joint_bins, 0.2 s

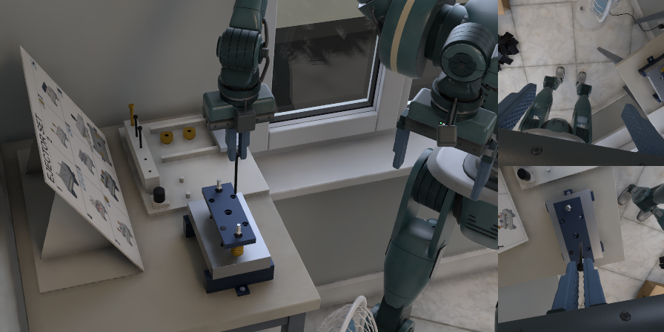R joints -14 133 -1 114 -54 60 -29, 374 -382 261, -1 0 -100, -75 66 0, 8. L joints 117 9 -88 88 -63 97 -98, 385 -34 389, 0 0 -100, 0 -100 0, 110. Torso joints 485. Base. Camera 1318 185 1171, -66 -38 -65, -53 85 4

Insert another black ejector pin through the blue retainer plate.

112 125 146 132 118 126 147 0 128 128 128 129 128 128 128 255 128 128 128 128
